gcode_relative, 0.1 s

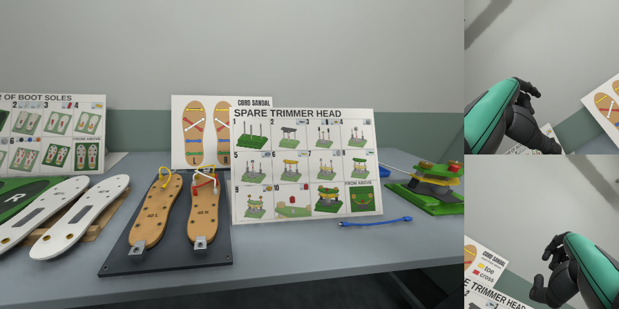R 479 -231 452, 75 0 -66, 66 0 75, 15, tips 18 26 107, 18 68 108, 6 43 75, -10 40 66, -21 39 60. L 480 233 441, 74 -1 -67, -67 5 -74, 62, tips 15 8 124, 15 -96 125, 6 -44 74, -10 -40 66, -21 -39 60. Base. Head -5 8. Camera 232 -9 329, 90 -9 -43, -9 -100 3

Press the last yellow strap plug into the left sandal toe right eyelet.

T1 G91 G1 X0.0 Y0.0 Z0.0 A0.0 B0.0 C0.0 S14.5
T2 G91 G1 X6.8 Y-4.1 Z-12.5 A1.6 B1.4 C-3.4 S47.7
T2 M100 (thumb) 0.1 -4.0 0.0
T2 M100 (index) 0.0 3.5 -4.9
